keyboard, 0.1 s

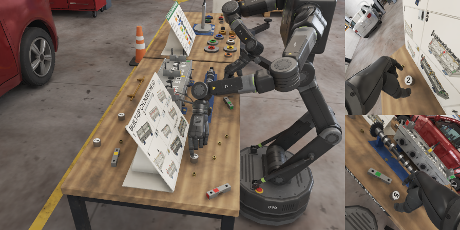R 299 793 1489, 0 100 -1, -99 0 -13, 40, tips 15 9 125, 15 85 126, 7 43 74, -10 40 66, -21 39 60. L 72 793 976, 0 100 0, 18 0 98, 40, tips 15 -8 124, 15 -84 126, 6 -43 74, -10 -40 66, -22 -39 59. Base. Camera 860, -1 55 84, 100 1 0

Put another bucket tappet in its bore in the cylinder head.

L> d2 f5 s1 x3 thumb 0 -3 0 index 0 2 0
